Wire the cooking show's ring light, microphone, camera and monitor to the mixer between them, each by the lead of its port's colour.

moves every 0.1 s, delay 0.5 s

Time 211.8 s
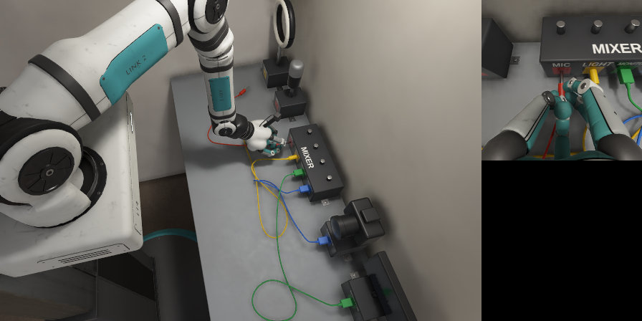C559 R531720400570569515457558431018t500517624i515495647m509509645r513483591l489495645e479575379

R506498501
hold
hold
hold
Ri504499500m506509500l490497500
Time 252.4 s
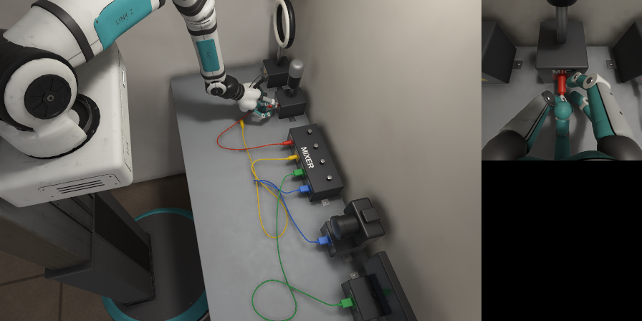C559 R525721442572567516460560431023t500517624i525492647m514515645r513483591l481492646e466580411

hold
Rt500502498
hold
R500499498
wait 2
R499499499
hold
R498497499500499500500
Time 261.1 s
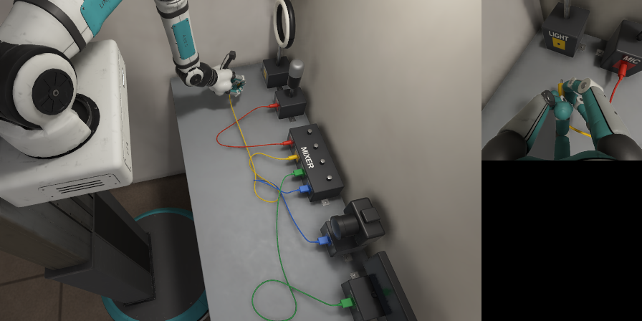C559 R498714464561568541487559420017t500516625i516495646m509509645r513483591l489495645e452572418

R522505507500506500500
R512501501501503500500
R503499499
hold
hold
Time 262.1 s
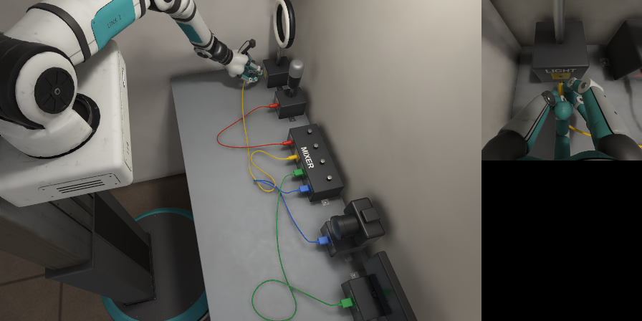C559 R515720482572568514457559432017t500517624i516495646m509509645r513483591l489495645e450593419

Rl516511487
hold
hold
hold
R500499499
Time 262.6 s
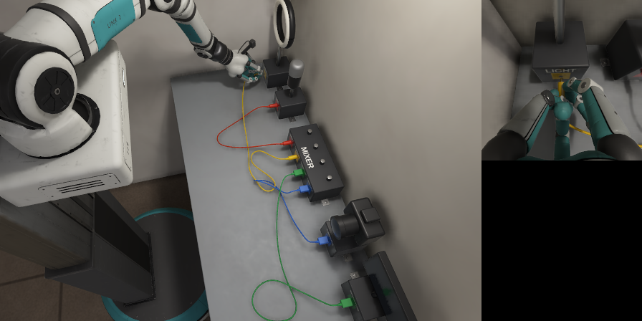C559 R515720482572568514457559432017t500516625i516494647m510507645r513483590l491493645e450593419

R500500500500501500500
R502500500
R504498500
R504497500
R503497500
R503498500
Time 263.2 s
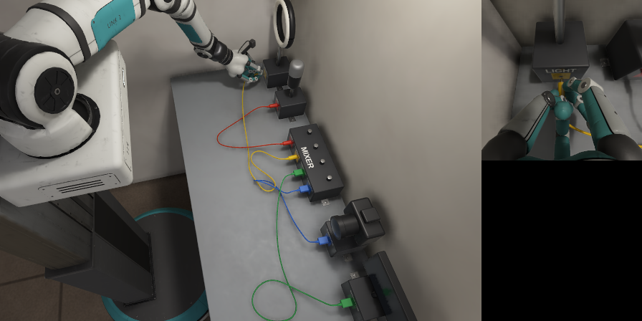C559 R515720482572568514457559432017t500517624i516494647m510507645r513483591l491493645e450593419

R504498500
R504497500
R504497500
R505497500
R505497500
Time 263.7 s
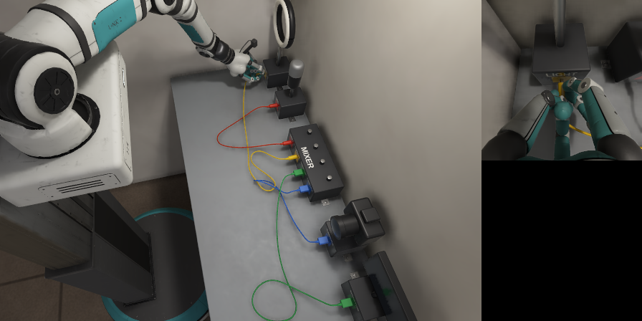C559 R517720483572568514457559432017t500516625i516494647m510507645r513483591l490494645e450594418

R505497500
R505498500
hold
R504498500
hold
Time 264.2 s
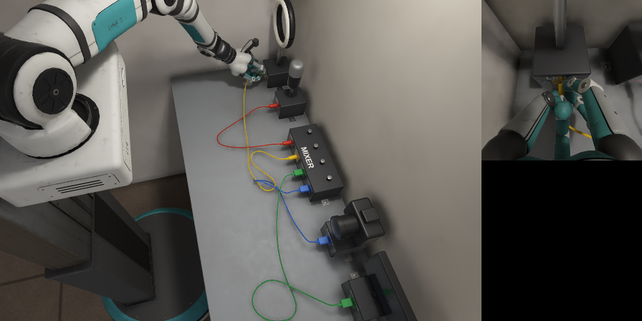C559 R518720483571569514457559432017t500517624i516494647m509509645r513483591l489496645e451594418

hold
Ri504499500m498499497l501501497
Rm506509500l490497500
hold
Ri506498502m507508500l490496500
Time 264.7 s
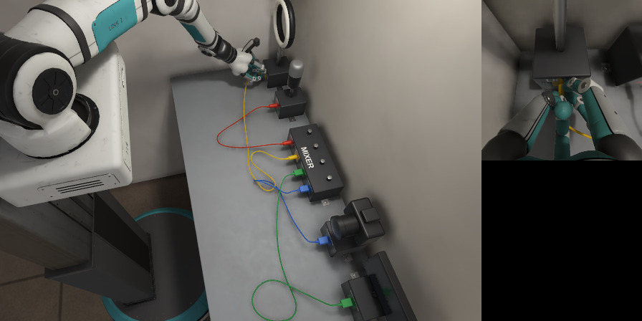C559 R519719483571569514457559432018t500517624i516494647m508509645r513483591l489496645e451594418

Ri510494504l493497500
Rt500503497i514492506m501500500l498499500
Rt500503496i518489507m499498500
Ri519488507m498497500l502501500
Ri519487507m498498500
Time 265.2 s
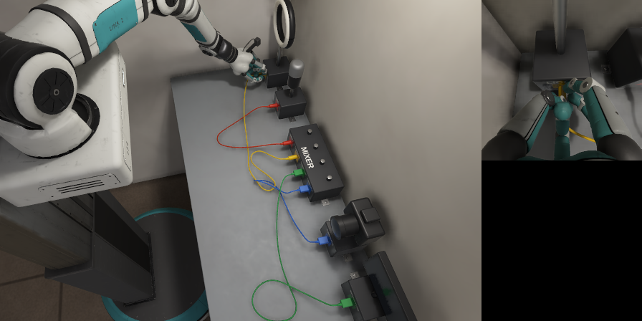C559 R520719483572568514457559432023t500516625i515496644m512516645r513483591l482494645e451594418

Ri519486507
Rt500502497
Ri519486506
R503497499t500502498
R498499497500499500500i519487506
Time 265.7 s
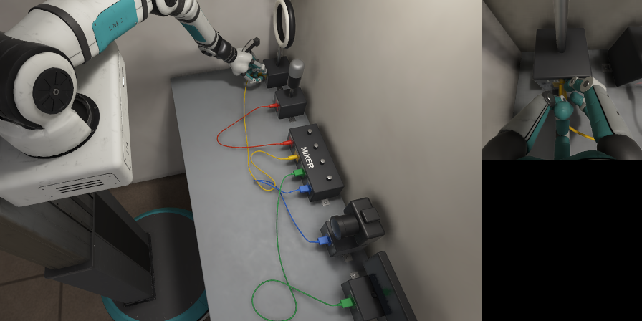C559 R519719483572569514457559432024t500517623i518495646m514517645r513483591l479493644e451595418

R493500494500498500500i519488506
R491501493500498500500i516492505
R490502494500498499500i508499503
R493501496i501504501
R497500497500499500500i498505500m500500501l500500501
Rl501500501
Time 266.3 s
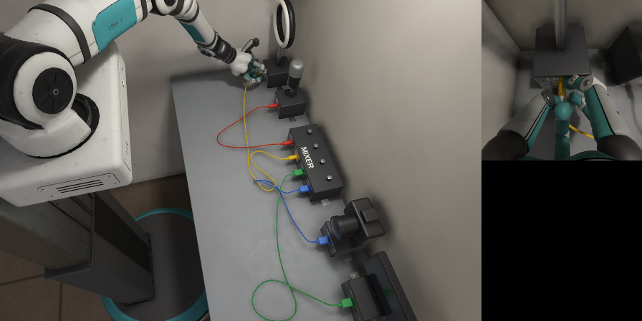C559 R518720483571569514457559432023t500516624i521491647m513516645r513483591l479493644e451594418

Rm499500502l501500502
R499498499
R499495499m499500501
R499493499
hold
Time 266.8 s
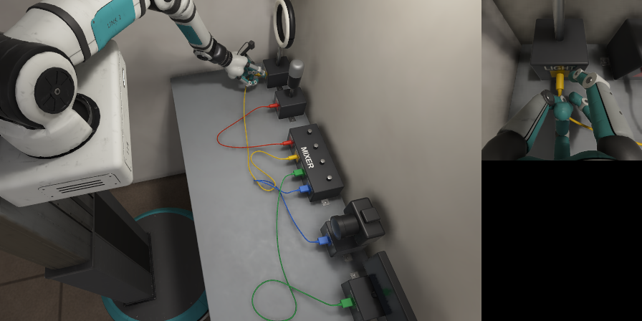C559 R515721481571568516459559430023t500516624i532489652m513516645r513483590l479493644e450592419

hold
hold
Ri490503497m493491500l510504500
Ri488504496
Ri488504495m493491499l510504499
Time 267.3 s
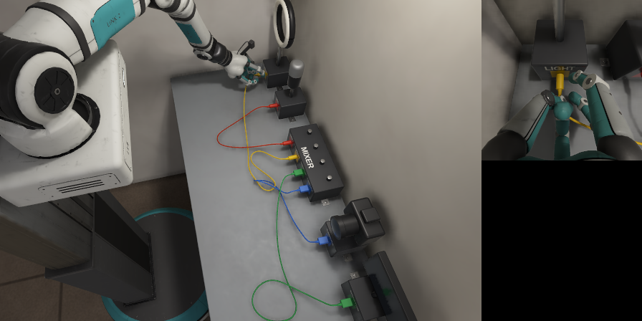C559 R514720481571568516459559430023t500516624i531490652m512516647r513483591l480493646e450591419

Rm495494497l509503498
Rm497496498
Rm497496498l508501498
Rm495494497l511502495
Rm493492495l515502493
Rm490490493l517503490
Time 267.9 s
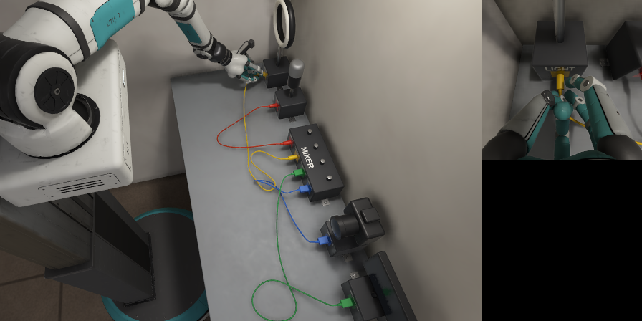C559 R514720481571568516459559430016t500516624i521493648m507509647r513483591l488497647e450591419

Rt500503497m488490491l519504488
Rt500503496m486489488l520504486
hold
hold
R503497500
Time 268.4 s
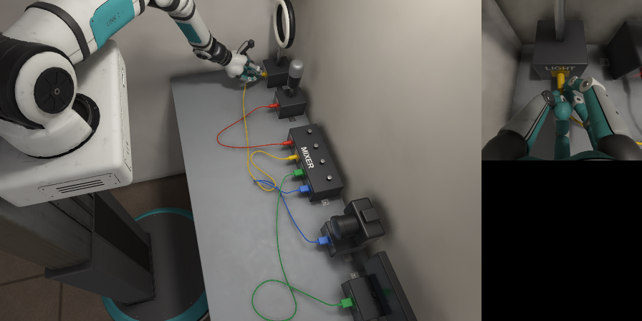C559 R514720481571568516459559430015t500516624i518494646m506507647r513483591l491497647e450591419

R506497501t500502497m494500498l503503497
R509497502t500502498m492499497l504504496
R511497502m490497496l506504495
R509498501m490492494l512501493
Rm492487492l517499491
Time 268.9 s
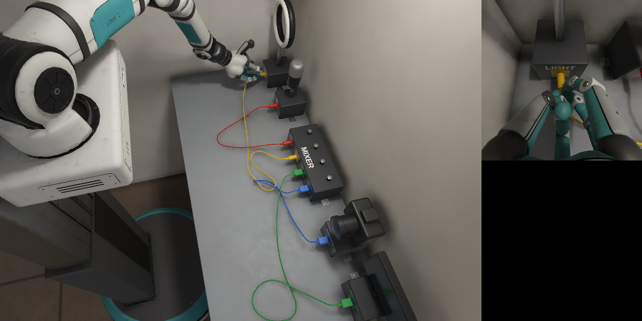C559 R514720481571569516459559430015t500517623i518494646m507505646r513483591l493496647e450591419

R504498500m493482491l519495492
hold
hold
R510495502
R514494503m500495496l508502496
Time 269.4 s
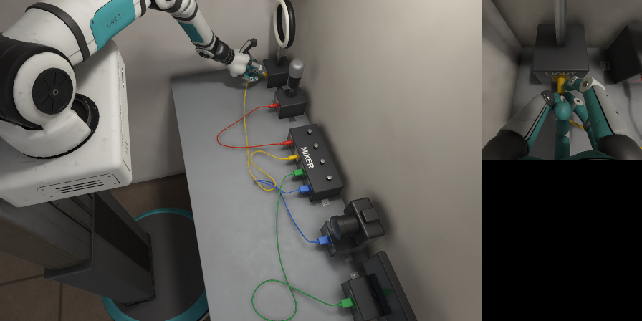C559 R516719482571569516459558430017t500517624i518494646m503511647r513483590l488501647e451592418

R514495502m503494496l512502494
R512498502m505491496l516500491
R505500499m506483492l522495488
R499500497m503477490l525492486
R495501496m501475488l524492485
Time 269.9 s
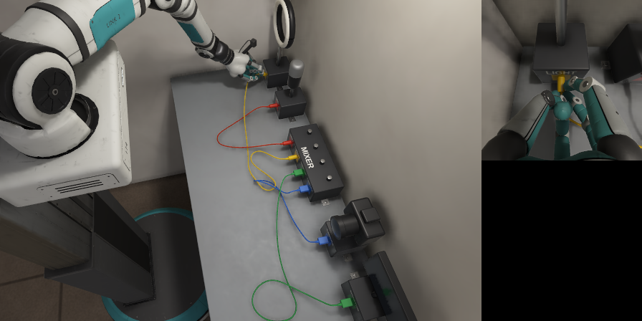C559 R516719482571569516459558430015t500516624i518494646m503509648r513483591l490498648e451592418

R494500496
R496499497
hold
Rm487511502l494516501
Rt500503496m489512503l490514505
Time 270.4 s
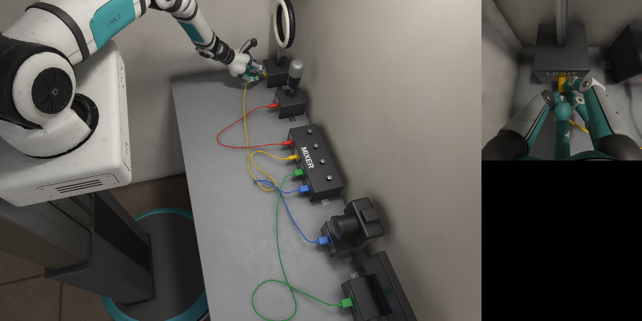C559 R516720482571569516459558430016t500516624i518494646m508506646r513483591l492498646e451592418

Rm493509503l492511505
Rm499500500l493507504
Rt500502497m499498499l490509504
Rl486511504
Rt500502498m498497498l488509503
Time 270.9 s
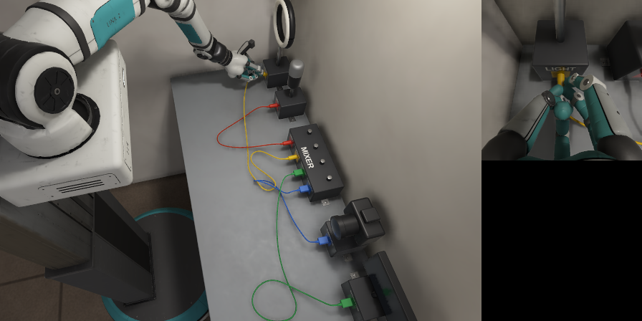C559 R515720481571568516459559430016t500517624i522491648m510498643r513483591l502489641e450591419

Rm496496496l489508502
R499499499500500500500m496495495l492505501
Rm495495495l498502499
Rm495496496l504498498
Rm494495496l506497498
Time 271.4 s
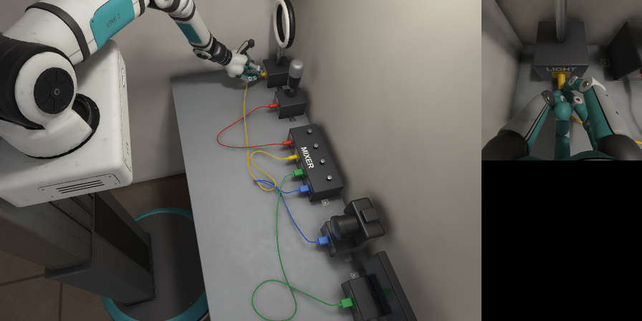C559 R514719482571568516459559430015t500517623i518494646m505506647r513483591l494499646e450591419

Rm494496497l506497499
Rm493496498l506498499
R499500498t500503497m493497498l510498497
R499501498l513498495
R499501498m493499497l514500493
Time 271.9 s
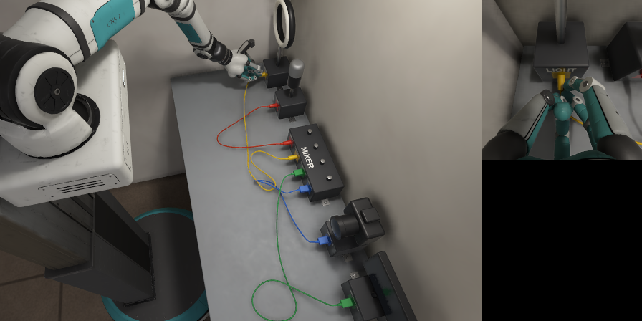C559 R515719482572568516459559430014t500516624i518494646m504505645r513483590l488501647e450591419

R499500498m493500497l511503493
Rt500502498m493502497l509506493
Rm492503497l507508493
Ri503499500m503511501l489498501
Rm504511501
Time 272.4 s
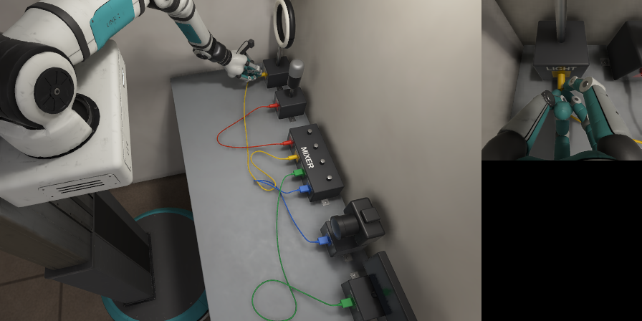C559 R514720482572568516459559430013t500517623i518494646m504504646r513483591l495496646e449592419

Rm505510501l490496501
Rm508508500l490495500
Rt500503496m507506501l490497501
Rm505504501l493499501
Rm502501501l495501501
hold
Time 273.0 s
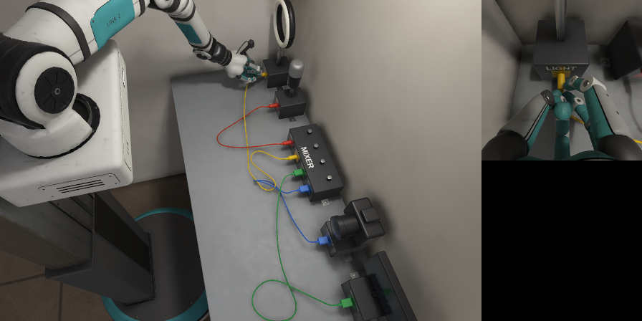C559 R514720481571568516459559430017t500516624i519493646m505510645r513483590l491495645e449592419

hold
Rl500501500
Rt500502497
Rt500502498
hold
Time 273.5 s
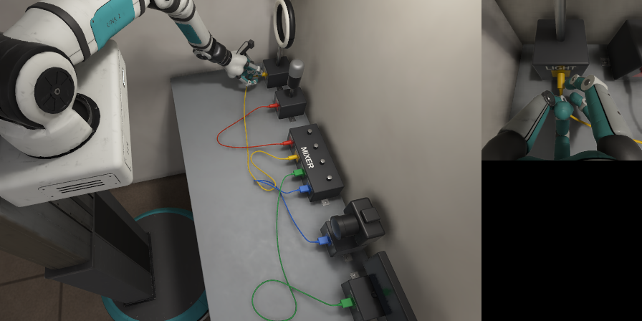C559 R514720481571568516459559430024t500517623i521493646m513518646r513483591l479492646e449592419

R498497498
R493491497
R487484496
R481478495
R475475493
R471474492
R470475492
R474478492
R480484494
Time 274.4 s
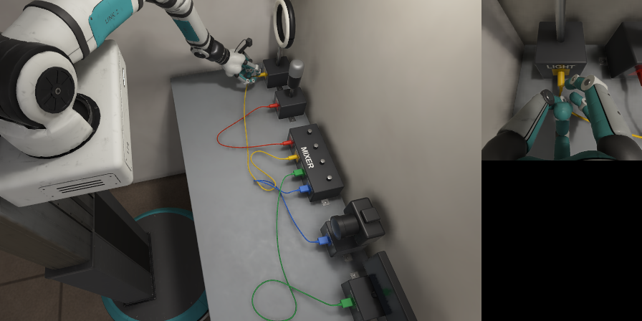C559 R511717481571568516459559430024t500516625i521493646m513518646r513483590l479493646e448587420

R490492496
R497497498
hold
hold
hold
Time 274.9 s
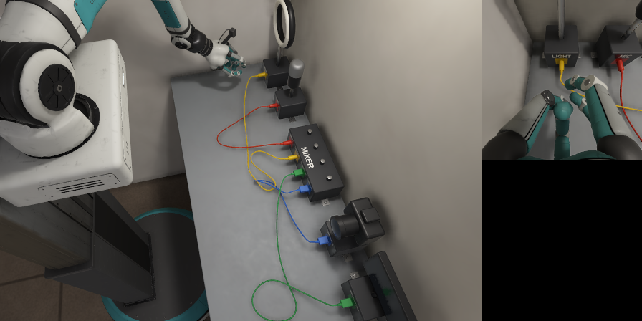C559 R497704478571568516460559430024t500516624i521493646m513518646r513483591l479493646e441571422

hold
hold
hold
hold
hold
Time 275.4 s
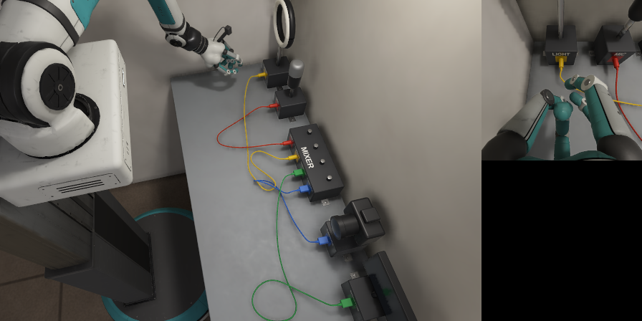C559 R495702477571568516459559430024t500516625i521493646m513518646r513483590l479493646e439568422

hold
hold
hold
hold
hold
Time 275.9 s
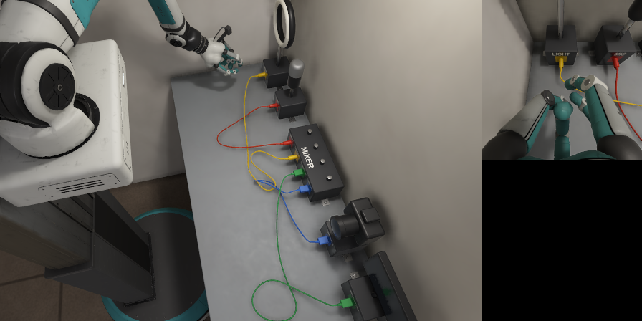C559 R495702477571568516459559430024t500516624i521493646m513518646r513483591l479493646e439568422

done
